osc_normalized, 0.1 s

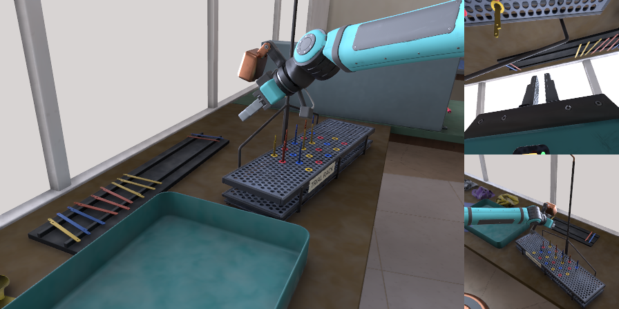R 776 -30 177, 69 22 -69, -32 95 -2, 13. Base. Camera 189 600 438, 65 -65 -39, -70 -72 2

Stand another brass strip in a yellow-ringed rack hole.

[0.076, 0.151, -0.056, -0.034, 0.105, 0.022, 0.76, 0.000, 0.000, 0.000]
